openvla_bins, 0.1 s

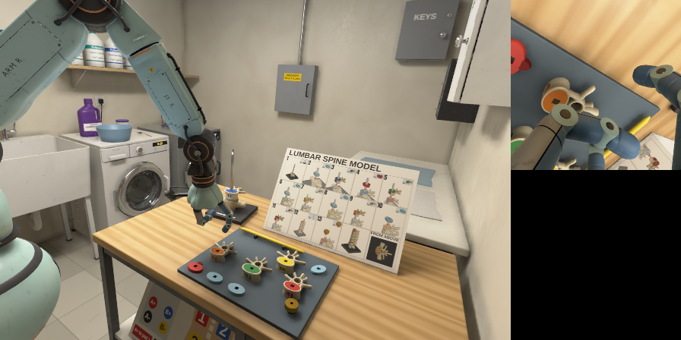R -135 166 771, -1 90 44, 45 -39 80, 66, tips 0 28 102, 41 24 147, -41 24 147. Base. Camera 1314, 6 -95 -30

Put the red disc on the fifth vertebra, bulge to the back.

125 134 111 120 131 133 117 128 128 128 128 128 128 128 128 128 128 128 128
